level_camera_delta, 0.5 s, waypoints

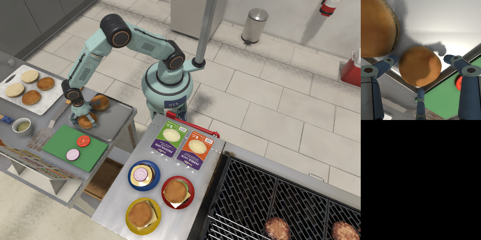R -454 1097 695, 0 100 1, -18 1 -98, 106, tips 0 -61 147, 53 31 147, -53 31 147. Base. Camera 1121, 5 84 54, 100 -5 0

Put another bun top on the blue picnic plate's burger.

R500514500500500500494t500507500i496497500m504498500 B500500500
